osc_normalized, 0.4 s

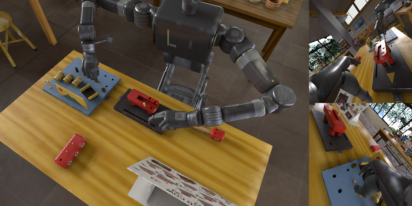R 369 -350 44, 0 1 -100, 89 45 1, 18, tips 15 24 124, 15 69 125, 6 44 74, -10 40 66, -21 39 60. L 500 73 81, 13 -41 -90, -27 86 -43, 96, tips 15 12 123, 23 -106 124, 6 -106 125, -10 -40 66, -21 -39 60. Base. Camera 916 205 900, -51 -21 -83, -40 91 1

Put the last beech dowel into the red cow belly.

[0.001, -0.002, -0.034, -0.008, 0.008, -0.014, 0.63, 0.000, 0.000, 0.000, 0.000, 0.000, 0.000, 0.000, 0.000, 0.000, 0.000, 0.000, 0.000, 0.000, 0.000, 0.000, 0.002, 0.000, -0.001, 0.000, 0.000, 0.000, -1.00, 0.000, 0.000, 0.000, 0.000, 0.000, 0.000, 0.000, 0.000, 0.000, 0.000, 0.000, 0.000, 0.000, 0.000, 0.000, 0.000, 0.000, 0.000]
